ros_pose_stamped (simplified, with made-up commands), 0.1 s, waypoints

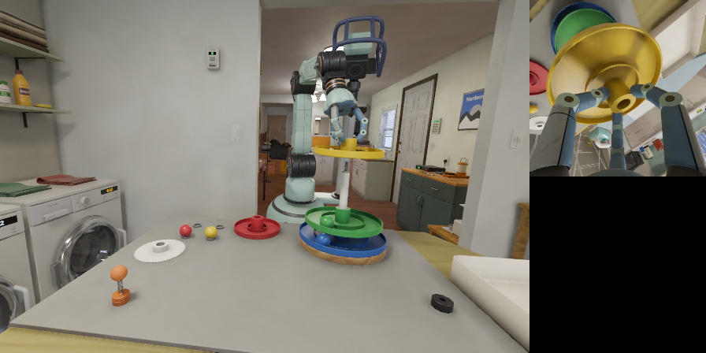R 416 105 317, 38 18 -91, 82 39 42, 37, tips 0 -22 146, 25 14 147, -25 14 147. Base. Camera 1110 -45 321, -98 -11 -17, -12 99 2
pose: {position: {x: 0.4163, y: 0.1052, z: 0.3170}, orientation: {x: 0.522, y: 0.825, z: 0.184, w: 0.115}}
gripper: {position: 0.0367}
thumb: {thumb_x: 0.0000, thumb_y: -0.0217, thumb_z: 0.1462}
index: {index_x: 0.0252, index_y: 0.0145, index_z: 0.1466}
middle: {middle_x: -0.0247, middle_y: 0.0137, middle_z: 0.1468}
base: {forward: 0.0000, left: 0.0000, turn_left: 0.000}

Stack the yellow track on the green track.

pose: {position: {x: 0.4169, y: 0.1045, z: 0.2928}, orientation: {x: 0.522, y: 0.825, z: 0.184, w: 0.115}}
gripper: {position: 0.0217}
thumb: {thumb_x: 0.0000, thumb_y: -0.0143, thumb_z: 0.1433}
index: {index_x: 0.0119, index_y: 0.0093, index_z: 0.1420}
middle: {middle_x: -0.0107, middle_y: 0.0085, middle_z: 0.1417}
base: {forward: -0.0003, left: 0.0003, turn_left: 0.000}
